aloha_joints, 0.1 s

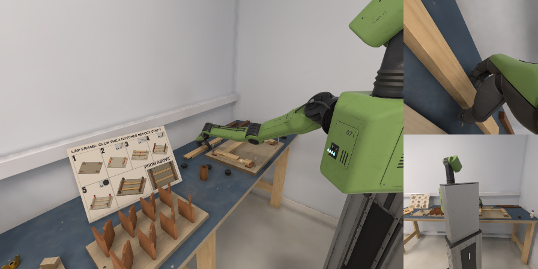R joints 33 47 44 -57 10, 473 -718 20, -35 -40 -85, 76 -65 0, 57, tips 15 11 124, 24 83 126, 6 82 126, -10 40 66. Torso joints 679. Base. Camera 488 424 567, 1 -93 -37, -100 1 -3
[0.579, 0.820, 0.772, -0.994, 0.177, 0.59, 0.015, 0.011, 0.124, 0.024, 0.083, 0.126, 0.006, 0.082, 0.126, -0.010, 0.040, 0.066, 0.679, 0.000, 0.000, 0.000]

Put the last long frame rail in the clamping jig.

[0.579, 0.819, 0.769, -0.992, 0.177, 0.57, 0.015, 0.013, 0.124, 0.024, 0.081, 0.126, 0.006, 0.080, 0.126, -0.010, 0.040, 0.066, 0.679, 0.000, 0.000, 0.000]
